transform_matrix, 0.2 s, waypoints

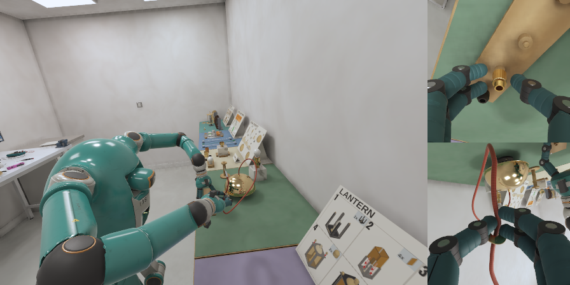R 480 -75 201, 40 84 -36, -87 47 12, 1, tips 0 -10 147, 12 8 148, -12 7 147. L 408 143 35, 13 -22 -97, 86 51 0, 26, tips 0 22 146, 12 -21 147, -12 -21 146. Base. Camera 453 -738 643, 1 95 -30, 99 -5 -10
right matrix: -0.271 -0.875 0.402 0.480 -0.265 0.469 0.842 -0.075 -0.925 0.122 -0.359 0.201; gripper: 0.001; thumb: 0.000 -0.010 0.147; index: 0.012 0.008 0.148; middle: -0.012 0.007 0.147
left matrix: -0.490 0.861 0.133 0.408 0.832 0.508 -0.222 0.143 -0.259 0.002 -0.966 0.035; gripper: 0.026; thumb: 0.000 0.022 0.146; index: 0.012 -0.021 0.147; middle: -0.012 -0.021 0.146
base: 0.000 0.000 0.000

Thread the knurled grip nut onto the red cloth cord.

right matrix: -0.271 -0.875 0.402 0.480 -0.265 0.469 0.843 -0.075 -0.925 0.122 -0.359 0.201; gripper: 0.000; thumb: 0.000 0.000 0.143; index: 0.012 0.001 0.145; middle: -0.012 0.001 0.145
left matrix: -0.490 0.861 0.134 0.407 0.832 0.508 -0.222 0.143 -0.259 0.003 -0.966 0.033
